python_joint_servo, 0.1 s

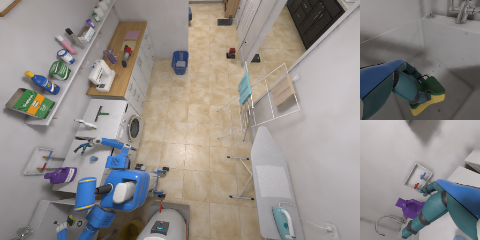R joints 13 31 25 116 86 -61 72, 554 -264 1094, 23 96 15, 96 -20 -21, 96, tips 15 -12 123, 21 106 124, 4 106 125. L joints 77 91 -99 110 57 -54 141, 570 426 838, 37 -32 -87, -22 -94 25, 30, tips 16 -19 126, 22 -63 126, 4 -65 127. Torso joints 529. Base. Camera -615 -227 2363, 9 -38 -92, -99 -12 -5
right.servo_j([0.227, 0.535, 0.435, 2.030, 1.501, -1.069, 1.259])
right.gripper.move(0.096)
right.move_thumb(0.015, -0.012, 0.123)
right.move_index(0.021, 0.106, 0.124)
right.move_middle(0.004, 0.106, 0.125)
left.servo_j([1.340, 1.585, -1.726, 1.914, 0.993, -0.944, 2.456])
left.gripper.move(0.030)
left.move_thumb(0.016, -0.019, 0.126)
left.move_index(0.022, -0.063, 0.126)
left.move_middle(0.004, -0.065, 0.127)
torso.move(0.529)
base.move(0.000, 0.000, 0.000)

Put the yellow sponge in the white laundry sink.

right.servo_j([0.239, 0.546, 0.439, 2.036, 1.498, -1.075, 1.283])
left.servo_j([1.350, 1.597, -1.715, 1.921, 1.011, -0.956, 2.438])
left.gripper.move(0.015)
left.move_thumb(0.016, -0.028, 0.124)
left.move_index(0.021, -0.060, 0.125)
left.move_middle(0.004, -0.061, 0.125)
torso.move(0.504)
